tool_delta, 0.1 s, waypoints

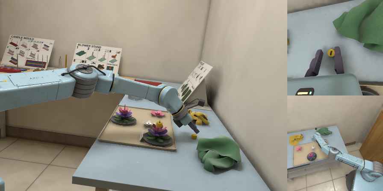R 255 343 918, 75 67 4, 5 1 -100, 33. Base. Camera 389, 3 24 97, 99 -12 0

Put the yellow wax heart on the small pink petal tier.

R488498510 B500500500
